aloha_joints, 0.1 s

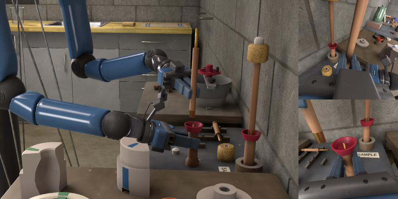R joints -7 1 83 66 -26 110, 615 -56 833, 82 51 -27, 53 -85 0, 25. L joints -13 3 104 45 -42 -46, 597 -14 961, 71 -66 -25, -68 -73 -3, 15. Torso joints 661. Base. Camera 850 -1054 1244, -33 90 -28, 94 35 1
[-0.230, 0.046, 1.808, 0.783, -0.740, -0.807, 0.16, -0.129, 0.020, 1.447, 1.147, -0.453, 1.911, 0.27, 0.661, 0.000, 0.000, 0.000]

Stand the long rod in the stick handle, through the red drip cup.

[-0.288, 0.074, 1.741, 0.847, -0.626, -0.835, 0.00, -0.129, 0.020, 1.442, 1.145, -0.454, 1.912, 0.00, 0.661, 0.000, 0.000, 0.000]
